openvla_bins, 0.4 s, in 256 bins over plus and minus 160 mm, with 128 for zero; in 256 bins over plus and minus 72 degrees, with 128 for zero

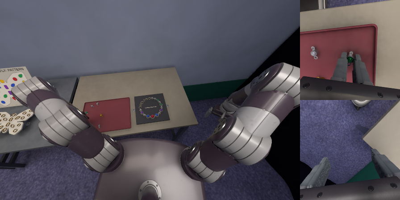R 417 123 701, 0 55 83, -87 -41 27, 94. L -462 177 789, 1 56 83, -99 -12 9, 17. Base. Camera 790, 0 -55 -83

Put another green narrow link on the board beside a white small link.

128 128 128 128 128 128 255 167 106 123 128 149 160 36 128 128 128
